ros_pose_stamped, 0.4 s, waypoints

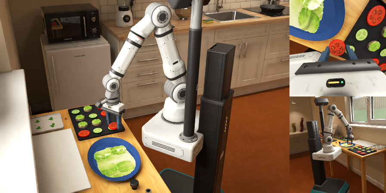R 268 274 73, 0 -1 -100, 100 -7 0, 52. Base. Camera -535 1289 870, 47 -76 -45, -85 -52 -1
pose: {position: {x: 0.2685, y: 0.2740, z: 0.0735}, orientation: {x: 0.733, y: 0.680, z: -0.004, w: 0.004}}
gripper: {position: 0.0522}
base: {forward: 0.0000, left: 0.0000, turn_left: 0.000}

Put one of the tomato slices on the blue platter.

pose: {position: {x: 0.1960, y: 0.3352, z: 0.0735}, orientation: {x: 0.736, y: 0.677, z: -0.004, w: -0.001}}
gripper: {position: 0.0510}
base: {forward: -0.0003, left: 0.0001, turn_left: -0.001}
